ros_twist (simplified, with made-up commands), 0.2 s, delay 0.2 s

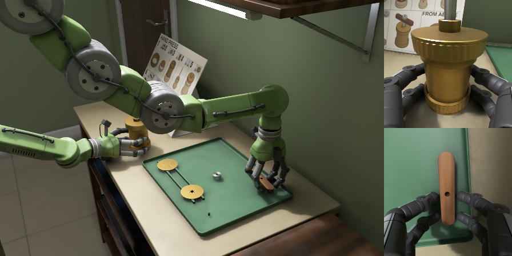R 552 -420 21, 0 0 -100, 88 -47 0, 27, tips 18 -22 147, 18 22 146, -18 22 146, -18 -22 146. L 484 38 32, 96 -18 -20, -18 -98 1, 58, tips 18 36 146, 18 -37 147, -18 -43 146, -18 42 146. Base. Camera -255 -856 683, 66 58 -47, 65 -76 -3

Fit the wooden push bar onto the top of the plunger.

right_twist: {linear: {x: 0.000, y: 0.000, z: 0.000}, angular: {x: 0.00, y: 0.00, z: 0.00}}
right_gripper: {position: 0.015}
right_thumb: {thumb_x: 0.000, thumb_y: 0.045, thumb_z: 0.000}
right_index: {index_x: 0.000, index_y: -0.042, index_z: -0.001}
right_middle: {middle_x: 0.000, middle_y: -0.043, middle_z: 0.000}
right_ring: {ring_x: 0.000, ring_y: 0.043, ring_z: 0.000}
left_twist: {linear: {x: 0.000, y: 0.000, z: 0.000}, angular: {x: 0.00, y: 0.00, z: 0.00}}
left_gripper: {position: 0.043}
left_thumb: {thumb_x: 0.000, thumb_y: 0.000, thumb_z: 0.000}
left_index: {index_x: 0.000, index_y: 0.000, index_z: 0.000}
left_middle: {middle_x: 0.000, middle_y: 0.000, middle_z: 0.000}
left_ring: {ring_x: 0.000, ring_y: 0.000, ring_z: 0.000}
cmd_vel: {linear: {x: 0.000, y: 0.000}, angular: {z: 0.00}}
